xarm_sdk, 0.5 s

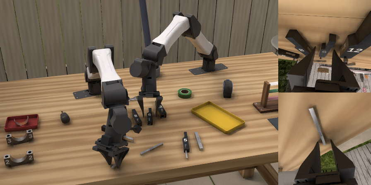R 586 -378 14, 25 -31 -92, 78 63 0, 32. L 359 -153 17, 52 -19 -83, 34 94 0, 47. Camera 1518 -643 840, -81 31 -50, 37 93 -2
right.set_servo_cartesian([585.9, -378.3, 13.6, -179.8, 23.2, 129.1])
right.set_gripper_position(359)
left.set_servo_cartesian([358.9, -153.4, 16.8, 180.0, 33.7, 159.9])
left.set_gripper_position(532)

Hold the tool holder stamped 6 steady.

right.set_servo_cartesian([585.9, -378.3, 13.5, -179.7, 23.1, 129.2])
right.set_gripper_position(364)
left.set_servo_cartesian([358.7, -153.1, 15.0, 180.0, 33.6, 160.0])
left.set_gripper_position(221)
